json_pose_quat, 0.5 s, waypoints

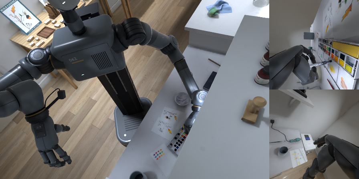R 494 -107 1258, 0 0 -100, 100 0 0, 96, tips 17 -13 122, 29 106 123, 6 107 125, -18 107 121. L 444 408 802, 74 13 -66, -30 94 -15, 1, tips 17 -33 108, 25 -57 109, 6 -44 69, -13 -41 62. Base. Camera 710 230 1796, -56 -9 -82, 17 96 -22
{"right": {"position": [0.494, -0.107, 1.258], "rotation": [0.000, -0.707, -0.707, 0.000], "gripper": 0.096, "thumb": [0.017, -0.013, 0.122], "index": [0.029, 0.106, 0.123], "middle": [0.006, 0.107, 0.125], "ring": [-0.018, 0.107, 0.121]}, "left": {"position": [0.444, 0.408, 0.802], "rotation": [0.412, -0.171, 0.895, -0.005], "gripper": 0.001, "thumb": [0.017, -0.033, 0.108], "index": [0.025, -0.057, 0.109], "middle": [0.006, -0.044, 0.069], "ring": [-0.013, -0.041, 0.062]}, "base": [0.000, 0.000, 0.000]}

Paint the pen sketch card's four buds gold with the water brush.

{"left": {"position": [0.446, 0.355, 0.811], "gripper": 0.000, "thumb": [0.018, -0.035, 0.107], "index": [0.025, -0.055, 0.108], "middle": [0.006, -0.044, 0.070]}}
